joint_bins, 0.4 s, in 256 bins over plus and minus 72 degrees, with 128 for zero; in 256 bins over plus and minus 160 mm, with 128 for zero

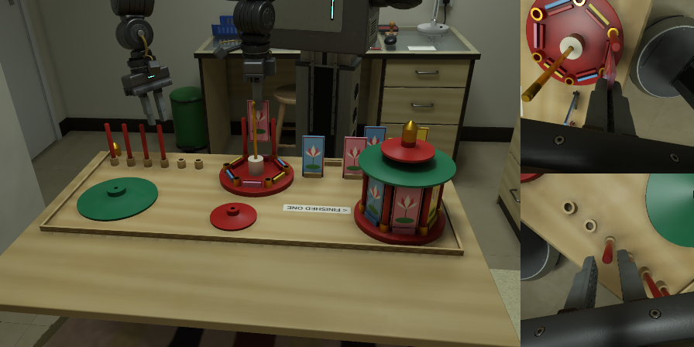R joints 103 36 -108 93 -67 12 -101, 580 -243 144, 7 19 -98, 94 -35 0, 24. L joints 117 -4 -119 96 -57 24 116, 487 -2 177, 0 0 -100, -96 -28 0, 3. Torso joints 695. Base. Camera 1472 454 595, -79 -37 -49, -40 91 -4

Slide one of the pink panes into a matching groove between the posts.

128 128 128 128 128 128 128 55 124 127 126 128 130 124 128 0 128 128 128 128
